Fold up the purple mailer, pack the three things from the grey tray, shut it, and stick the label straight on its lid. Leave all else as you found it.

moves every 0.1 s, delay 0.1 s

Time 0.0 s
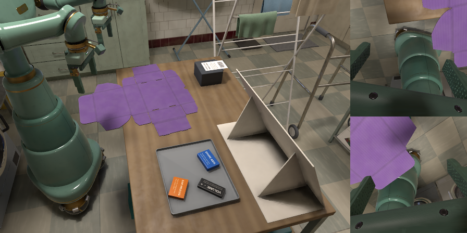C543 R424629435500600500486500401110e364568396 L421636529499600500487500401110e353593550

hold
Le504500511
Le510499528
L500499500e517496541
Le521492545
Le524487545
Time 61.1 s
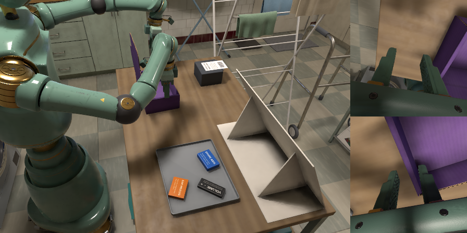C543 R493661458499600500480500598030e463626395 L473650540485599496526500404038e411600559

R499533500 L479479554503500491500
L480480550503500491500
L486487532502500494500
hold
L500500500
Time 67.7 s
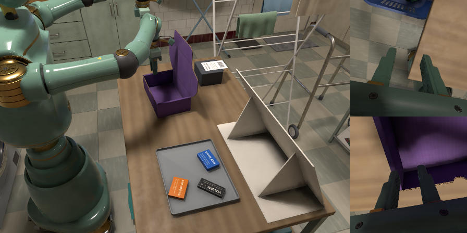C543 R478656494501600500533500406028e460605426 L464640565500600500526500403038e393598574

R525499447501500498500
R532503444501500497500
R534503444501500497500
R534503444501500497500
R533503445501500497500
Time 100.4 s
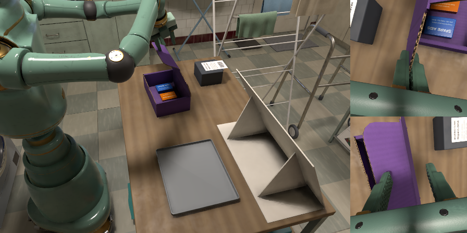C543 R494621485518592534590470531052e462593401 L491644519539586468410529469002e401609558

R503529501
R508527502
R514523505
R517518506
R512510504
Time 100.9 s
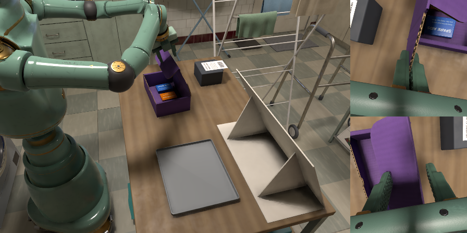C543 R496634486518592534590471531052e460600402 L491644519539586468410529469002e401609558

R506504502
hold
hold
R500500500500500500460
R500500500500500500460
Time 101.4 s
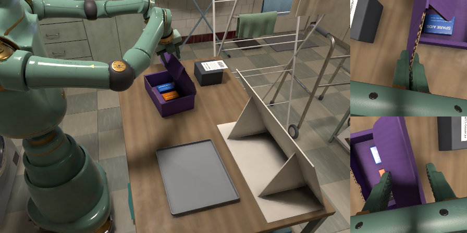C543 R499636487518592534590471531052e460601404 L491644520539587469410529468002e401608557

R501500500500500499463
hold
hold
hold
R496499491500500499540
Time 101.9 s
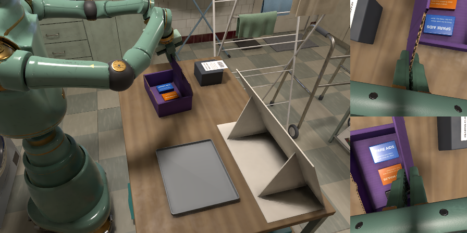C543 R500636487518592534591471531006e460601404 L491644519539587469410530469002e401609558

R493496480500500499540
R493488470500500499540
R496480466500500500516
R504475463
R511473461500499500488
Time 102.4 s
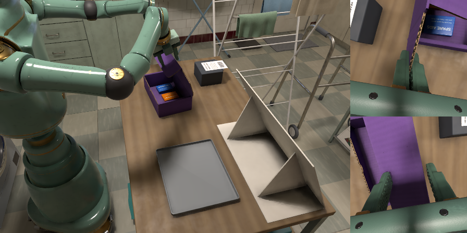C543 R497631475519592534591470530052e461600393 L491644519539587468409529469002e401609557

R518477459 L499500500
R523486457
R525495455
R523505455501500501500
R521520466506498503500
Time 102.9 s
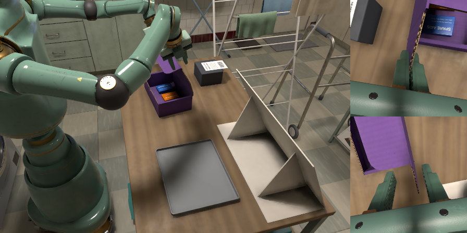C543 R508623452519592534590470531040e460596378 L491644519539587468410529469002e401609558

R519535479511497504500
R516545496511497504500
R512545507508498502500
R505529509504499501500
R501510504
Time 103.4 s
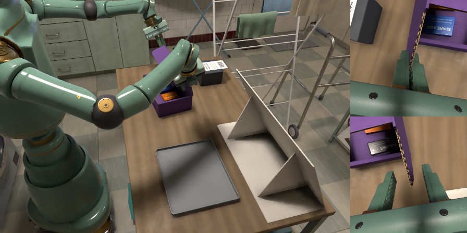C543 R516643447511587548591471531040e457608373 L491644519539587468409529469002e401609558

hold
hold
hold
R500500500500500500460
hold
hold
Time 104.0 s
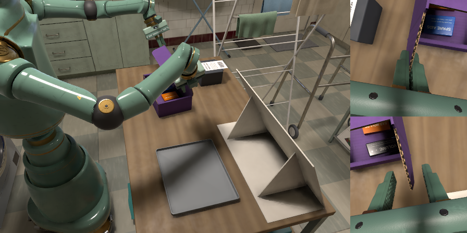C543 R516644447511587549591471531038e456610373 L491644519539587468409529469002e401609558

hold
hold
hold
R496500501503514504500 L497501499495486501500
R493501501506528508500 L494502497491471502500
R489502502507535508500 L491502493489464501500
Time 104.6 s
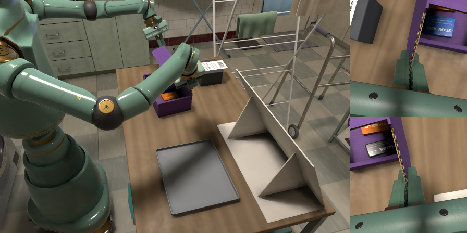C543 R516644447513586549593472523002e456610372 L491644519540586469412527462002e400609558

R486502503507536506500 L490502490490464500500
R485502504507537505500 L491502487491464499500
R485502505507536504500e494509492 L493503485491464498500
R486502507508536503500 L495502484492464497500
R487502509508536503500 L496502484492464498500
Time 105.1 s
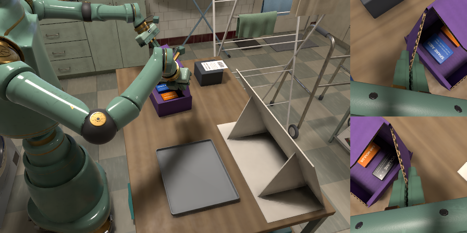C543 R510645449536582545589484458002e452614364 L486646515557581487456516412002e395613562

R489501511507535503500 L498502483492464498500
R490501512507535503500 L499502483492465497500
R491500514508535503500 L501501483492465497500
R492501513508533502500 L502501484492468496500
R492504508508521495500 L499505488497480491500
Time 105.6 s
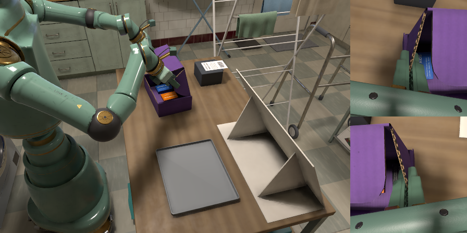C543 R504646454557578525543497410002e453619373 L485646507560578516522503402002e404617550

R491509501507507487500 L494510493503493485500
R489512498506500482500 L490513495506500482500
R490513497505498482500 L490514496507502482500
R492513497505497482500 L492514497508503483500
R494513497504496482500 L493515498508504483500e486510506
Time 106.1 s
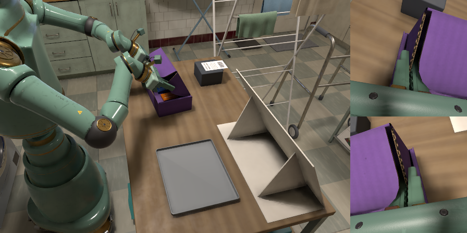C543 R500650455576560524527503404002e447627371 L482651504574560529538497408002e401625547

R495513496502495482500 L493515498509505484500e488507506
R495513496502495483500 L493514499510506485500
R496509498501496489500 L495509499507504491500
hold
L499501499500501500500
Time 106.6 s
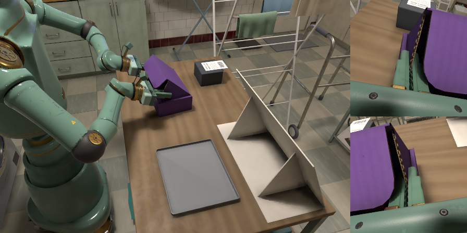C543 R497657453588534532535498406002e440633364 L479657504589534530531502405002e395630550

hold
L500501498
R500499501500500500520
hold
R500499500
hold
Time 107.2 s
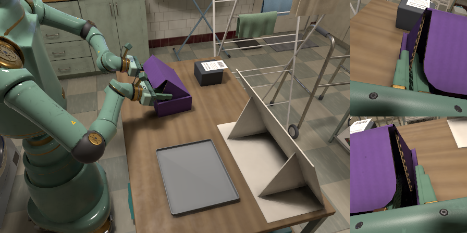C543 R497657453589534532535498406022e440633364 L479657503589533530531502405002e395630550

R498499499
R488495496e499498495
R477491492
R471489489
R473488486498500502540
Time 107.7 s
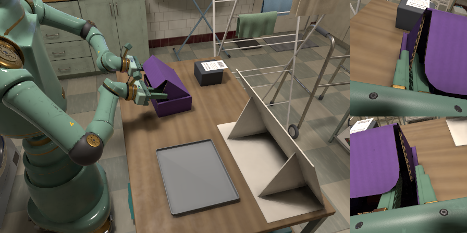C543 R491654451588534532535498406022e439633362 L479657503590533530531502405002e395630550

R487486473489498511540e502482479
R501483462480495520540e513461473
R508478475474488520540e522454485
R510475497473481517540
R511473509473478515515
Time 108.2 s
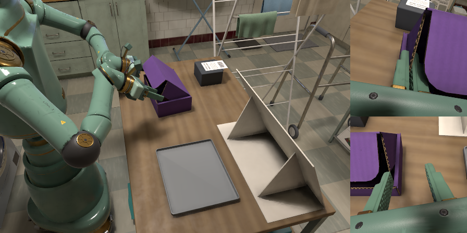C543 R488646439573562528548482414062e442621352 L479657503590533530531502405002e395630550

R510471511473477515500
R510471509474477515500
R509472510475476515500
R504481516478474514500
R499490523482472514500
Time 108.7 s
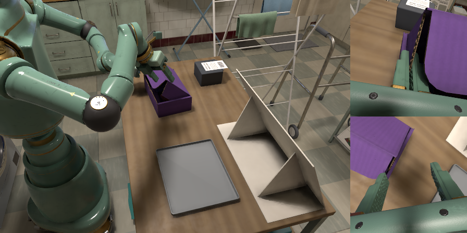C543 R493631446539590516587469461064e458599369 L479657503590533530531502405002e395630549

R496498528485470515503
R495501530487469515500
R494502530487469515500
R494502529488470514500
R495509525491477511500
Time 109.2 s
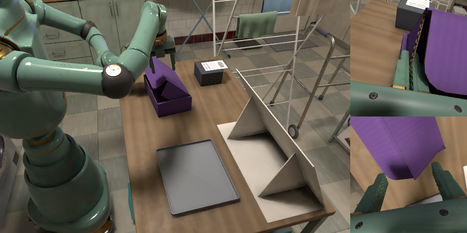C543 R491631460509599506599490514067e462595388 L479657503590533530531502405002e395630549

R496518519495485506493
R496526513498493502500
R496528510
R498519506e497516507
R499507502
